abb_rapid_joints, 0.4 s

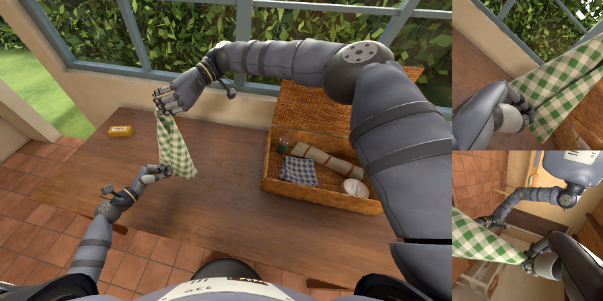R joints 102 0 -117 54 9 75 6, 520 180 458, 6 90 -42, -100 6 0, 0, tips 16 49 124, 23 57 127, 4 45 125, -12 47 122, -28 49 109. L joints -18 20 8 103 102 -37 -1, 464 217 207, 32 -93 -17, -95 -32 0, 0, tips 14 -42 124, 19 -51 126, 4 -47 125, -13 -47 121, -27 -50 110. Torso joints 860. Base. Head 0 52. Camera 125 3 765, 62 0 -79, 0 -100 0
T_ROB_R: MoveAbsJ [102.0,0.4,-117.3,53.9,9.2,75.0,5.9], vmax, fine, tool0;
T_ROB_R: g_MoveTo 0.0;
T_ROB_R: Set_thumb [16.4,48.8,124.2];
T_ROB_R: Set_index [22.9,56.8,127.0];
T_ROB_R: Set_middle [3.8,45.4,124.6];
T_ROB_R: Set_ring [-12.3,47.1,121.7];
T_ROB_R: Set_little [-27.8,49.3,109.2];
T_ROB_L: MoveAbsJ [-17.7,19.9,8.5,102.8,102.4,-37.4,-0.7], vmax, fine, tool0;
T_ROB_L: g_MoveTo 0.0;
T_ROB_L: Set_thumb [14.4,-42.5,124.5];
T_ROB_L: Set_index [19.3,-50.9,125.7];
T_ROB_L: Set_middle [4.0,-46.9,125.2];
T_ROB_L: Set_ring [-12.6,-46.7,121.4];
T_ROB_L: Set_little [-27.2,-49.5,109.6];
Set_torso [860.4];
Set_base [0.0,0.0,0.0];
Set_head [0.1,52.0];

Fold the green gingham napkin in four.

T_ROB_R: MoveAbsJ [102.0,0.5,-117.3,54.1,9.2,74.9,5.9], vmax, fine, tool0;
T_ROB_R: Set_thumb [17.4,68.4,115.9];
T_ROB_R: Set_index [20.4,39.8,121.2];
T_ROB_R: Set_middle [4.5,40.7,122.0];
T_ROB_R: Set_little [-27.7,49.3,109.2];
T_ROB_L: MoveAbsJ [-17.4,20.0,8.4,102.4,102.7,-38.0,-0.9], vmax, fine, tool0;
T_ROB_L: Set_thumb [17.2,-64.0,114.8];
T_ROB_L: Set_index [19.4,-37.0,119.9];
T_ROB_L: Set_middle [4.7,-41.3,122.2];
T_ROB_L: Set_ring [-12.6,-47.0,121.1];
T_ROB_L: Set_little [-27.1,-49.5,109.6];
Set_base [0.0,0.0,-0.2];
